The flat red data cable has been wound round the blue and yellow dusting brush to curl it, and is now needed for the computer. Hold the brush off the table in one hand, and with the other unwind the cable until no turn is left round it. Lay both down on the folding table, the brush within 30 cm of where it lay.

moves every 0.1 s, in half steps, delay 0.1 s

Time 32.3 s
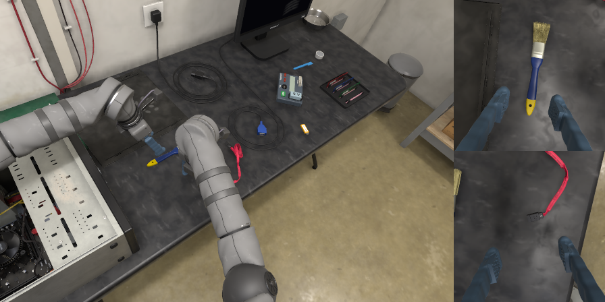C554 R508696365507599513584501446080e535647281 L471692393527594521561500421056e395627320

R490398481 L490436515
R494428489 L491458511
R497460495 L495478506
hold
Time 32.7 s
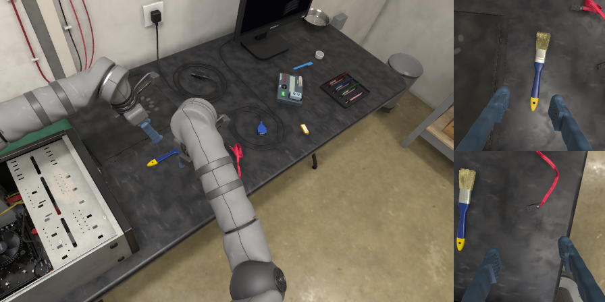C554 R507682363508599512584500446080e537643283 L470683395527594521561500421056e394622321

hold
L500500500
hold
hold
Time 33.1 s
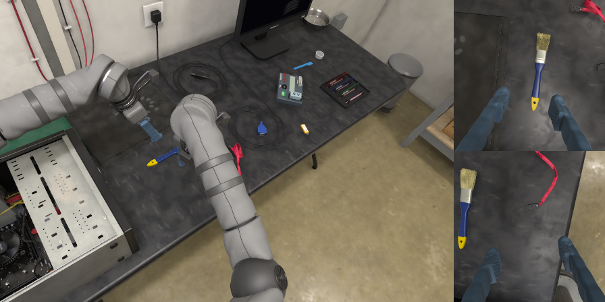C554 R507682362508599512584500446080e537642283 L470683395527594521561500421056e394622321

hold
L500500500
hold
hold
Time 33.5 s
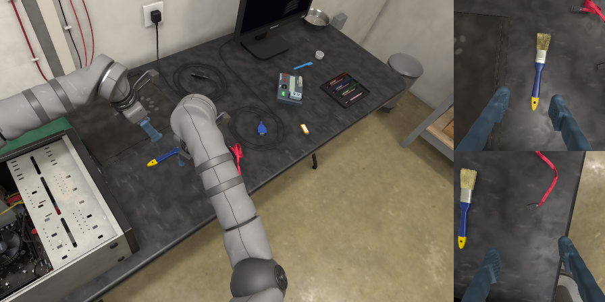C554 R507682363508599512584500446080e537642283 L470683395527594521561500421056e394622321

hold
